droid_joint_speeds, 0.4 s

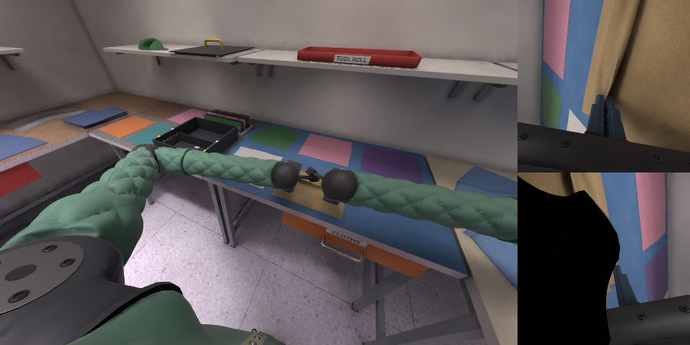R joints 79 35 -92 132 31 -96 6, 665 -32 806, 73 -3 -68, 68 -3 73, 28. L joints 66 47 -81 134 22 -87 -9, 683 116 784, 76 -4 -64, -64 3 -76, 2. Torso joints 500. Base. Camera 138 35 1267, 69 31 -65, 41 -91 0

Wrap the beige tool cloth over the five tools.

[0.06, -0.01, 0.22, -0.20, 0.78, 0.07, -0.20, 0.62, 0.00, 0.00, 0.00, 0.00, 0.00, 0.00, 0.00, 0.95, 0.000, 0.000, 0.000, 0.000]
